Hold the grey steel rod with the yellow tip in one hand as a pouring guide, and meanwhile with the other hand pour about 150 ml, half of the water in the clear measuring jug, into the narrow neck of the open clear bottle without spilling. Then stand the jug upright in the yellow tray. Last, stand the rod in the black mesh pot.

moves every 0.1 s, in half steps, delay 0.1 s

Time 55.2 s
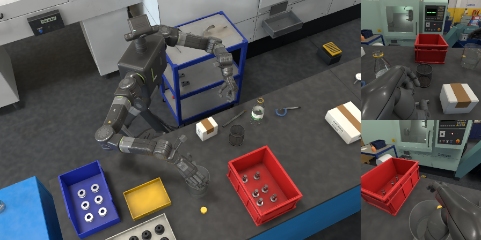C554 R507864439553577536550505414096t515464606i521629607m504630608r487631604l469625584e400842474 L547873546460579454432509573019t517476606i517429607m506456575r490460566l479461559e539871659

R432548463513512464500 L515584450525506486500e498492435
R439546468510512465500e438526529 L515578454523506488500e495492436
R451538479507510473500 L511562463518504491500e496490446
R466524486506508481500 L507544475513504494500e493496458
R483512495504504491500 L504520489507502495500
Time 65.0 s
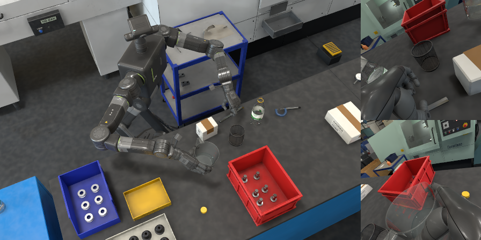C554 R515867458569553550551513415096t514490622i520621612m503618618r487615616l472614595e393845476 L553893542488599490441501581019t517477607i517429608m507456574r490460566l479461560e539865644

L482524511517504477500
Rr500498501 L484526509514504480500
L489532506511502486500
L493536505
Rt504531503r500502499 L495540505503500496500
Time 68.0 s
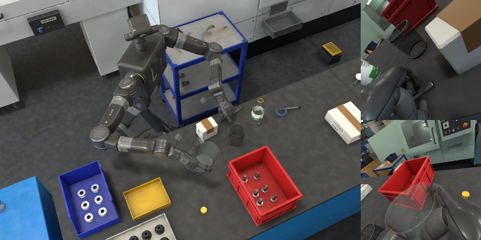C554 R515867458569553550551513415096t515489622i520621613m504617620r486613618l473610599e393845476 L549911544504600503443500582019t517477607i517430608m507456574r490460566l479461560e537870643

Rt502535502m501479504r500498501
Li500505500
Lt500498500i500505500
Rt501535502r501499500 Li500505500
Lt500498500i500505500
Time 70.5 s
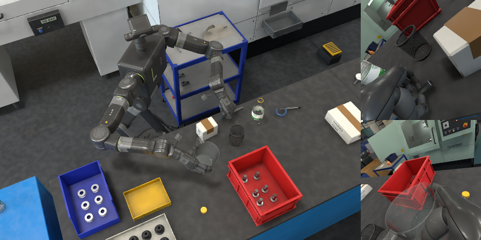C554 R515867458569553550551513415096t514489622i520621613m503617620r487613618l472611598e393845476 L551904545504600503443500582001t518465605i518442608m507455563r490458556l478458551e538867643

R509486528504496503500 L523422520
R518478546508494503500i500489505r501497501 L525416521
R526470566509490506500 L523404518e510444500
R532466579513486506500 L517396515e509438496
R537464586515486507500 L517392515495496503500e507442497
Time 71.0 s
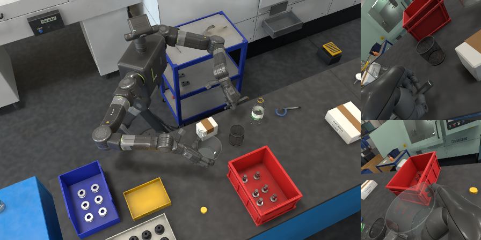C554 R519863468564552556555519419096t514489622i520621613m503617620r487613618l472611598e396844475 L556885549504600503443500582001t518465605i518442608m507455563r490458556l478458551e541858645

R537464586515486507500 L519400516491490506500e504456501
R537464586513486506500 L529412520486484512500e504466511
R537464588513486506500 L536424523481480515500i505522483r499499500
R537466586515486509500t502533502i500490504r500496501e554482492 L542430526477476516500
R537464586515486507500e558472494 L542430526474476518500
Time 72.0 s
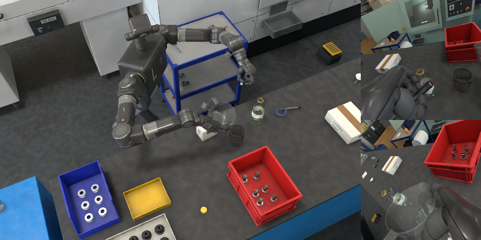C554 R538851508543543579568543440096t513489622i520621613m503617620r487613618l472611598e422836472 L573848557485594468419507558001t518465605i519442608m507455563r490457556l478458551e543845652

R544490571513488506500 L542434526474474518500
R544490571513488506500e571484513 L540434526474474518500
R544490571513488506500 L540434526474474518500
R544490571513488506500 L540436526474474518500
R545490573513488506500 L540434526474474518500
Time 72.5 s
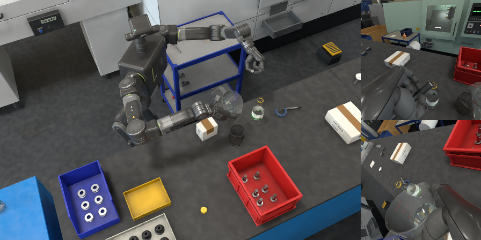C554 R549849525531536588571553453096t513489622i520621613m503617620r486613618l472611598e438833474 L584832561480581445408503538001t518465605i519442608m507455563r490457556l478458551e543842655

R546492571513488506500 L540438526474476518500
R544492571513488506500 L538440525475476516500
R544492571513488506500 L531446522479478514500
R544492571511490506500 L523456518484482511500
R542490569511490506500 L512472512491490506500
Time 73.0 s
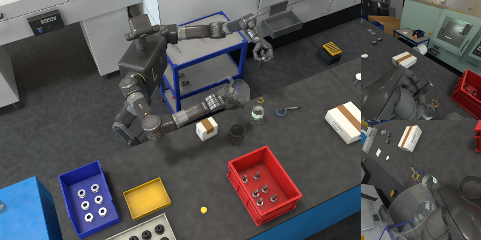C554 R560848543520528594572561466096t513489622i520621613m503617620r486613618l472611598e456833480 L594818566483566426402495519001t517464605i519442608m507455563r490457556l478458551e543838655

R537492562511490506500e564500538 L505486507495496503500
R530492548509492504500t503533502i499491504r501495502 L500492502
R519494532508496503500
R505496515
Lt503481488i505522482
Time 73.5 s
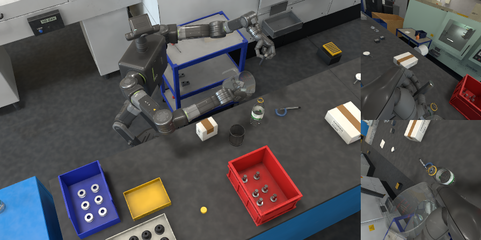C554 R568847555513522597571566476096t514489622i520622613m503617620r487613618l472611598e469833488 L596816567483562424402494516001t517464605i519442608m507455563r490457556l478458551e543837655

R496494501
hold
R498496502
hold
hold
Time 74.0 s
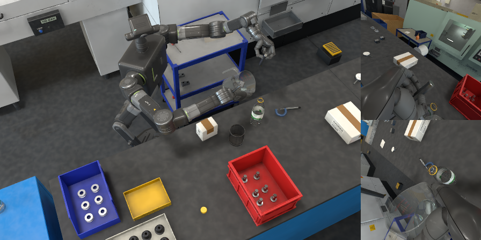C554 R568847555513522597571566476096t514489622i520622613m503617620r487613618l472611598e469833488 L595816566483563424402494516001t517465605i519442608m507455563r490457556l478458551e543837655

R496498499
hold
hold
hold
hold
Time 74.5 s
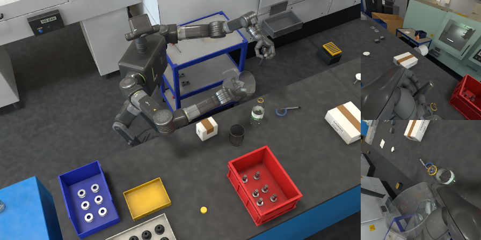C554 R568847555513522597571566476096t514489622i520622613m503617620r487613618l472611598e469833488 L595816566483563424402494516001t517465605i519442608m507455563r490457556l478458551e543837655

L497498493496500501500
L497500481491502502500
L499504459483506505500
L500508443476510508500
L501512431472512509500
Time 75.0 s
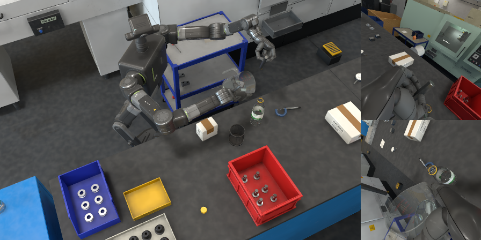C554 R568847555513522597571566476096t514489622i520622613m503617620r487613618l472611598e469833488 L596816561480556420402493519001t517465605i519442608m507455563r490457556l478458551e543839653

L499510427470512509500
L500510425470510509500
R496494501 L499510427470510509500
L499510429472510509500
L500510435472510509500
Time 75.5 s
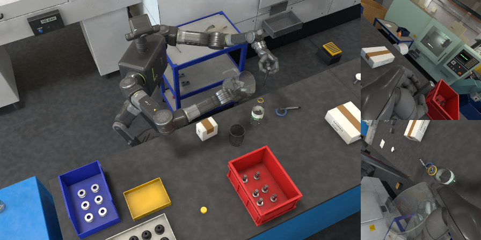C554 R568847554513522597571566476096t514489622i520622613m503617620r487613618l472611598e469833488 L596819542468533411405491531001t517465605i519442607m507455563r490457556l478458551e541846640

L499506449479508506500t503481490
L498504467485506503500
L497498485
hold
hold
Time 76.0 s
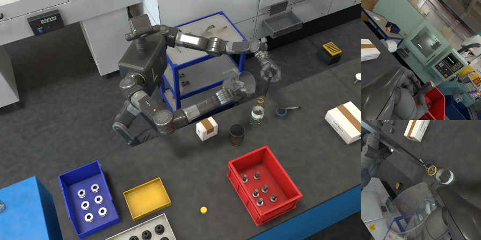C554 R568847554513522597571566476096t514489622i520622613m503617620r487613618l472611598e469833488 L596820532462519410408492537001t517465605i519442607m507455563r490457556l478458551e538847630

L497496506500498500500
hold
hold
Ri500492504m500478504
hold
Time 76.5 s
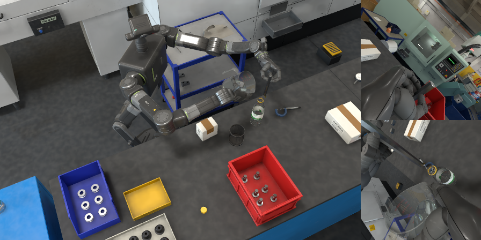C554 R568847554513522597571566476096t514489622i520622613m503617620r487613618l472611598e469833488 L596820532463519409407492537001t517465605i519442607m507455563r490457556l478458551e538847630

L495496505
L493496507
hold
hold
hold
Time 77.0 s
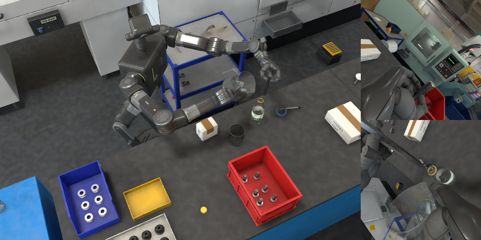C554 R568847554513522597571566476096t514490622i520622612m503617620r487613618l472611598e469833488 L596820532463519409407492537001t517465605i519442607m507455563r490457556l478458551e538848631

R500496500502500502500 L495496503498500502500
R503496496501500504500 L495498503
R509496494503500507500 L495502503496500501500
R514496490505500507500 L497502504495500503500
R517496487506500509500 L497504504493500505500e502506502
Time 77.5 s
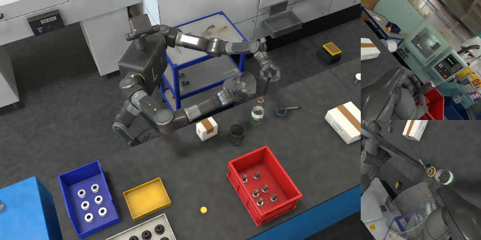C554 R569847553512521597569568476096t514490622i520622612m503617620r487613618l472611598e470833489 L596821532462517409407492537001t517465605i519442607m507455563r490457556l478458551e538849631

R517496487506500509500 L497506504493500505500
R514496490506500509500 L495508503493500503500
R509498494506500509500 L495506503493500503500
R507498495506500509500 L495504503493500505500
R507498495506500509500 L495506503493500505500
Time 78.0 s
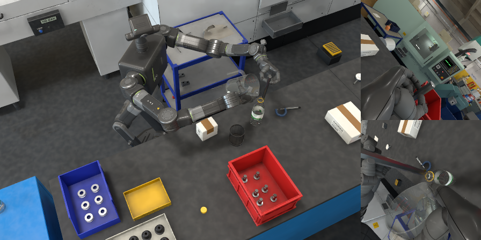C554 R573847550511517598564575480096t514490622i520622612m503617620r487613618l472611598e474835492 L596823532462510408408491537001t517465605i519442607m507455563r490457556l478458551e539853632

R505498497505500507500
R502496498503500505500t501533502m501478504 L495502503498500502500
hold
hold
hold
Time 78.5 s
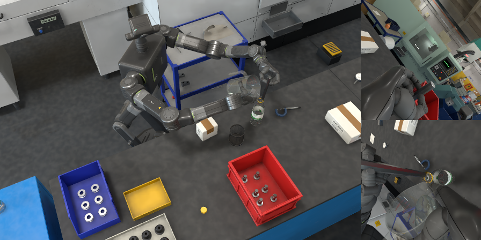C554 R574847549510515598560578482096t514490622i520622612m503617620r487613618l472611598e476835494 L596824532462507408408489537001t517465605i519442607m507455563r490457556l478458551e538855632

hold
hold
hold
R497494504
hold
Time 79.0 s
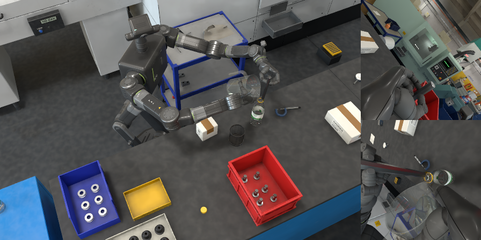C554 R574847549510515598561578482096t514490622i520622612m503617620r487613618l472611598e476835494 L596824532462507408408489537001t517465605i519442607m507455563r490457556l478458551e538855632

hold
Lt504481490
Ri499492503m501478504
hold
hold
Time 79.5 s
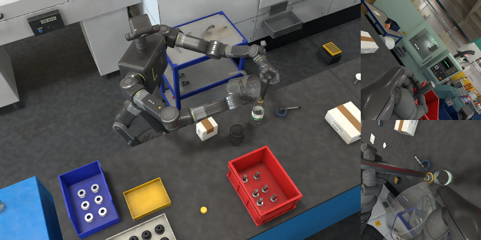C554 R574847549510515598561578482096t514490622i520622612m503617620r487613618l472611598e476835494 L596824532462507408408489537001t517465605i519442607m507455563r490457556l478458551e538855632

hold
hold
hold
hold
hold
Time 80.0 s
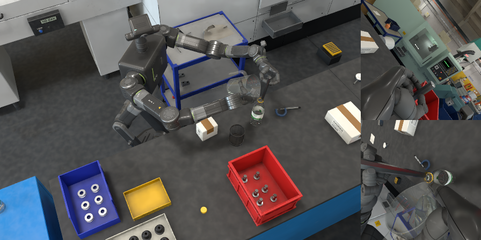C554 R574847549510515598561578482096t514490622i520622612m503618620r487613618l472611598e476835494 L596824532462507408408489537001t517465605i519442607m507455563r490457556l478458551e538855632

hold
hold
R497496504502500502500 L497496504498504500500
R500498502 L498498502498508500500
L498500502498510500500
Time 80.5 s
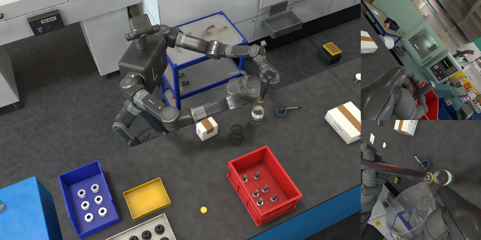C554 R574847549510515598560578482096t514490622i520622612m503618620r487613618l472611598e476835494 L596824532460506408408490539001t517465605i519442607m507455563r490457556l478458551e538855632

R500498502502502500500 L497500504498510500500
L497498504498510500500
L495496503498508500500
L495498503500506500500
L495502503
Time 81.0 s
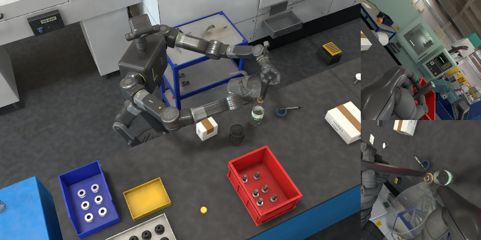C554 R575847549511514598560578482096t514490622i520622612m503618620r487613618l472611598e476835494 L596825532453505412412490546001t517465605i519442607m507455563r490457556l478458551e538852629

L495502503
L495502503
L495502505
L497504506
L497496504
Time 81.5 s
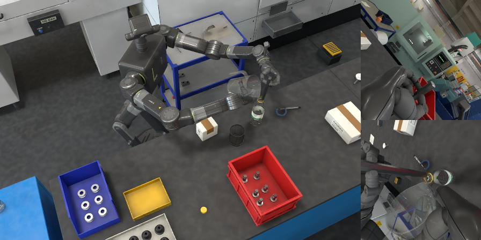C554 R575847549511514598560578482096t514490622i520622612m503618620r487613618l472611598e476835494 L595825532453505412412490547001t518465605i519442607m507455563r490457556l478458551e537852629

hold
hold
L495496503
hold
hold
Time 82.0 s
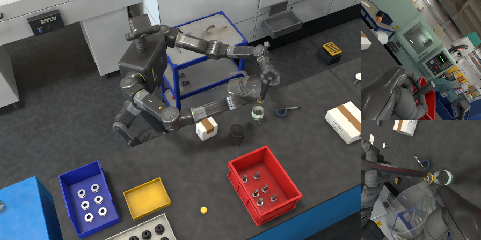C554 R575847549511514598560578482096t514490622i520622612m503618620r487613618l472611598e477835494 L596825532453505412412490547001t518465605i519442607m507455563r490457556l478458551e537852628

hold
hold
hold
hold
hold
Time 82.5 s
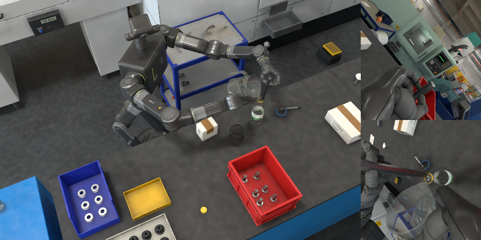C554 R575847549511514598560578482096t514490622i520622612m503618620r487613618l472611598e476835494 L596825532453505412412490547001t518465605i519442607m507455563r490457556l478458551e537852629

hold
hold
hold
hold
Rt501533502i501492504
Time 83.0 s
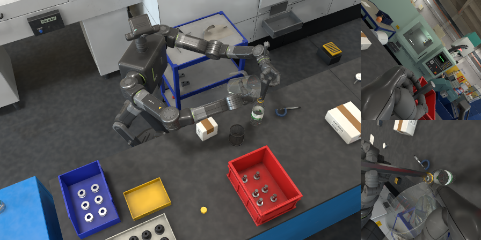C554 R575847549511514598560578482096t514490622i520622612m503618620r487613618l472611598e476835494 L596825532453505412412490547001t518465605i519442607m507455563r490457556l478458551e537852629

Lt504481491i505522482
hold
hold
hold
hold
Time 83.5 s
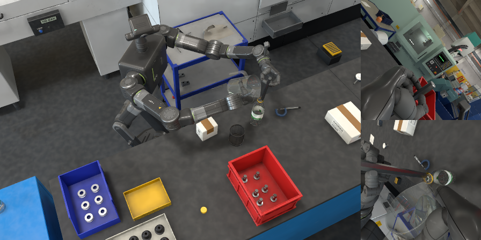C554 R575847549511514598560578482096t513490622i521622612m503618620r487613618l472611598e476835494 L596825532453505412412490547002t518466606i519443607m507455563r490457556l478458551e537852629

hold
R500490502507500507500
R502486498512500514500
R504484499513500517500
R502486498511500516500
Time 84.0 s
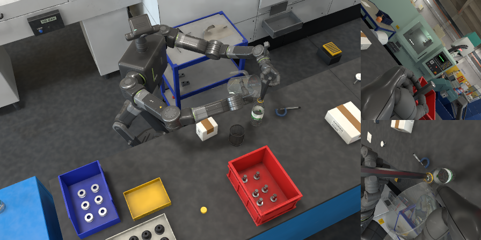C554 R576846548510510599555582486096t513490622i521622612m504618620r487613618l472611598e478835495 L596825532453505412412490547002t518466606i519443607m507455563r490457556l478458551e537852629

R500486500510500512500
R500490500506500509500
hold
R497494504502500502500t503533502i499492504r500494502
hold
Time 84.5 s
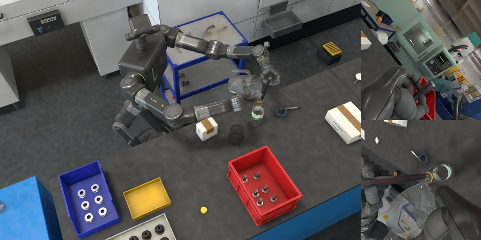C554 R576844548509506599548587491096t513490622i521622612m504618620r487613618l472611598e481835498 L596825532453505412412490547002t518466606i519443607m507455563r490457556l478458551e537852629

hold
R496496501502500502500t502535502i500490505m500476505r501491503l499500500
hold
hold
R497496504r501493502l500501499
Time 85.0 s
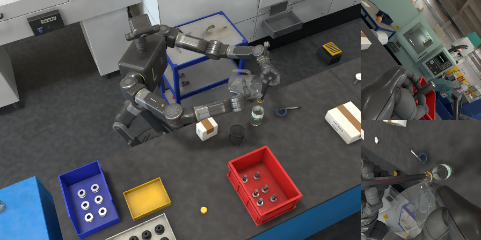C554 R576844548509505599548587491096t515490622i520622612m503617620r487612619l472610599e481835499 L596825532453505412412490547002t518466606i519443607m507455563r490457556l478458551e537852629

hold
hold
R497496504502500502500
Rt500535502m501477504
hold
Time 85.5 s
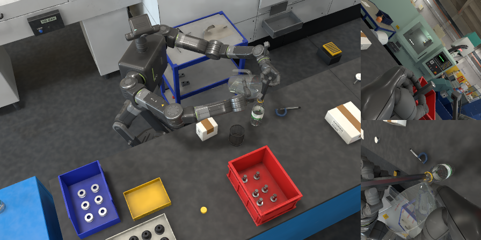C554 R576844548509505599547588492096t515490622i520622612m503617620r487612619l472608600e481835499 L596825532453505412412490547002t518466606i519443607m507455563r490457556l478458551e537852629

R498496502
hold
hold
R495494503502500500500
hold
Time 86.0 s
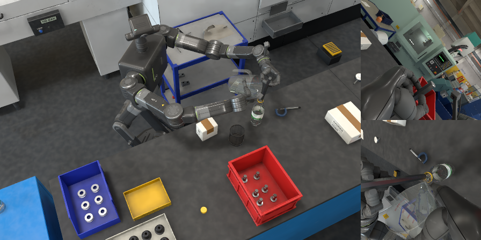C554 R577844548509505599547588492096t515490622i520622613m503617620r487612619l472608600e481835499 L596825532453505412412490547002t518466606i519443607m507455563r490457556l478458551e537852629

R498496502502500502500t499535502r501492503
R498496502
hold
Rr501493502
hold
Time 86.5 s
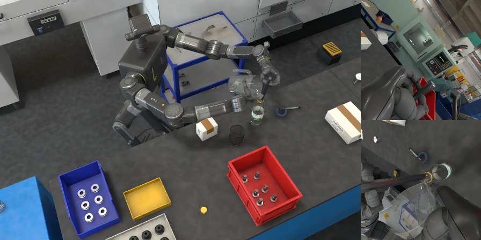C554 R577844548509504600546588492096t514490622i520622613m503617620r487613619l472609599e481835499 L596825532453505412412490547002t518466606i519443607m507455563r490457556l478458551e537852629

R497496504502500502500
hold
hold
hold
R496494501
